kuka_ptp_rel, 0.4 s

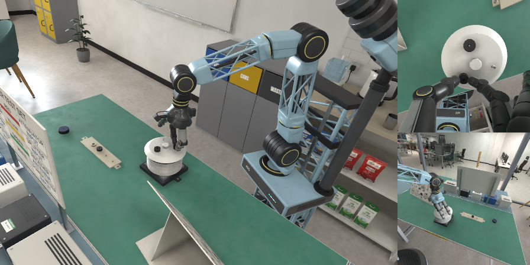R joints 3 3 -6 111 0 66 81, 563 -76 158, 1 0 -100, 1 -100 0, 17, tips 0 -21 176, 30 125 157, 0 20 178, -30 124 157. Torso joints 291. Base. Camera 904 725 826, -39 -72 -57, -91 40 12

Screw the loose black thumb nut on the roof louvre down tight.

PTP_REL {A1 -0.90, A2 -0.35, A3 -1.01, A4 0.40, A5 0.38, A6 -0.38, A7 34.65}
GRIP(2.3)
SET_middle({middle_x 0.0, middle_y -1.3, middle_z 0.0})
